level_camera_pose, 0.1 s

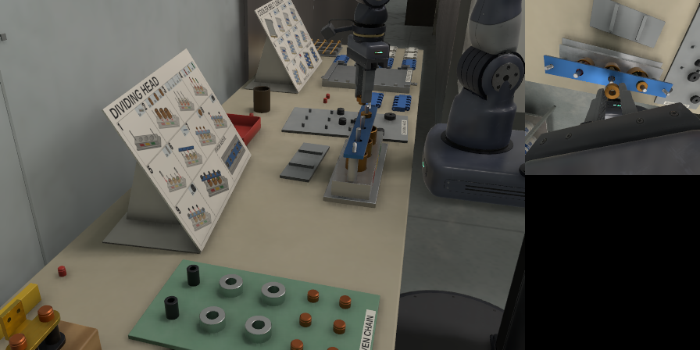R 219 363 1091, 0 100 1, -23 -1 97, 25. Base. Camera 551, 0 46 89, 100 1 0
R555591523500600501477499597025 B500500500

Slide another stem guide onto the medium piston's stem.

R554592522500600500477500597016
